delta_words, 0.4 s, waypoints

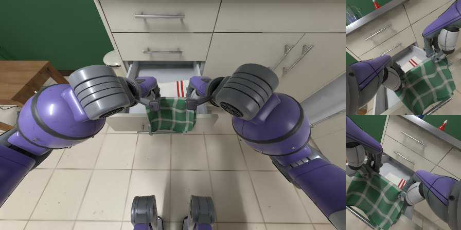R 62 316 259, -15 98 12, -12 -14 98, 0, tips 21 45 122, 20 60 126, 4 55 124, -13 53 122. L -60 317 257, 15 98 12, -13 14 -98, 0, tips 16 -44 122, 21 -59 125, 4 -58 125, -13 -54 122. Base. Head 0 57. Camera 983, 0 84 54, 100 0 0

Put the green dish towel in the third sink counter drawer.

R right 2 down 56 away 71 tipright 1t497520490i500481493m500494497r500500500 L right 1 down 55 away 72 tipleft 1t503479490i499517493m500508496r500501500 B500500500 E500499
